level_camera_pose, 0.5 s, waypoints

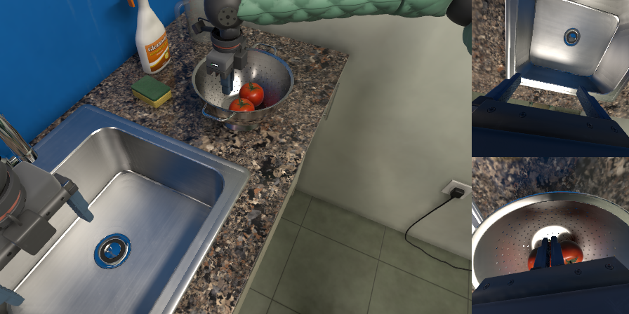R -16 511 608, 0 100 1, 44 -1 90, 5. L -235 390 142, 0 100 0, 44 0 90, 110. Camera 1495, 1 80 61, 100 -1 0
R496628402500600501544499590005 L441598285500600500544500590110

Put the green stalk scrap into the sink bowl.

R496625402500600501544499590007 L441598286500600500544500590110
